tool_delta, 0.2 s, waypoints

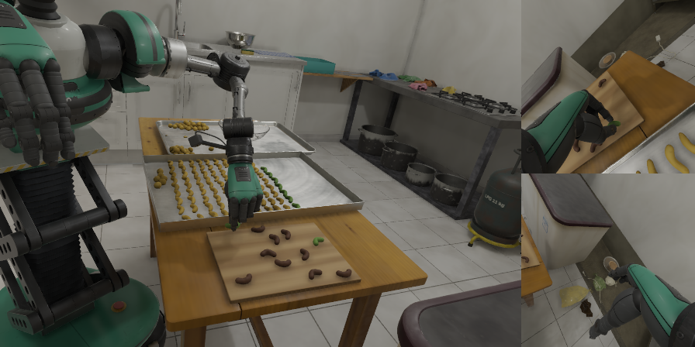R -232 153 373, 0 100 0, 77 0 -64, 96, tips 15 -12 123, 21 106 124, 4 106 125, -13 107 122, -28 104 102. L -5 445 687, 1 100 1, -27 -1 96, 0, tips 15 -37 125, 16 -57 126, 7 -44 68, -10 -40 60, -21 -40 55. Base. Camera 490, 5 41 91, 99 -13 0

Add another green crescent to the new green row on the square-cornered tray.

R500500500 L500500500500500500500t501492498i501509497m500500499r500499499l500500499 B500500500
